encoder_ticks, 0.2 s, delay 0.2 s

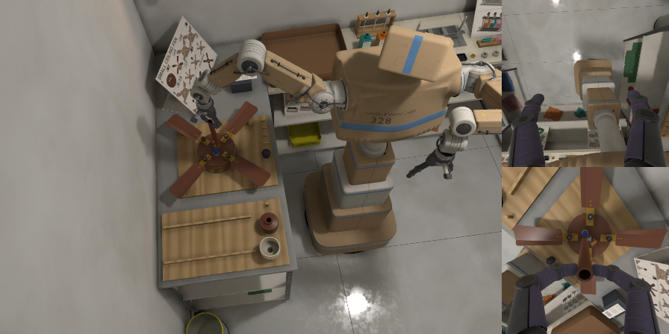R joints 22 133 -110 87 -9 43 -155, -93 -713 308, 1 1 -100, -70 -71 -1, 16, tips 0 -17 129, 0 15 130. L joints 113 10 -89 118 -84 22 -70, 281 91 363, 0 0 -100, 0 -100 0, 126, tips 0 75 146, 0 -74 147. Torso joints 665. Base. Camera 881 -551 1754, -46 -1 -89, 11 99 -7
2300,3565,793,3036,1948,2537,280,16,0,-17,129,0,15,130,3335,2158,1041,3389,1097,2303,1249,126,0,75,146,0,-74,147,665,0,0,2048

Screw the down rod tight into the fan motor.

2321,3543,761,2995,1956,2545,271,1,0,-8,124,0,0,122,3335,2158,1040,3388,1097,2303,1248,126,0,75,146,0,-74,147,665,0,0,2048
